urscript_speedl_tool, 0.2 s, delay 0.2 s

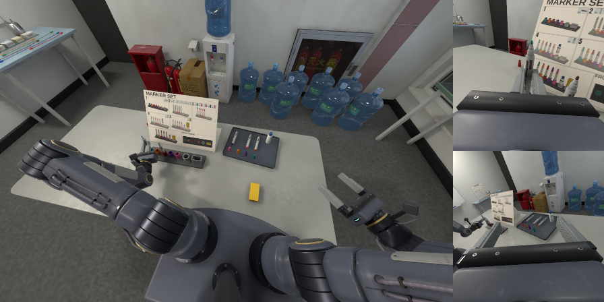R 354 472 192, -48 11 87, 86 24 45, 110. L -433 656 486, -23 5 97, 97 0 23, 14. Base. Head 14 56. Camera 760, 0 83 56, 100 0 0

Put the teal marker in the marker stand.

speedl(in_tool([0.000, 0.000, 0.002, 0.00, 0.00, 0.00]), a=5) # right
rq_move(0) # right
speedl(in_tool([-0.004, -0.001, 0.002, 0.00, 0.00, 0.00]), a=5) # left
rq_move(255) # left
set_base([0.000, 0.000, 0.00])
set_head([0.00, 0.00])
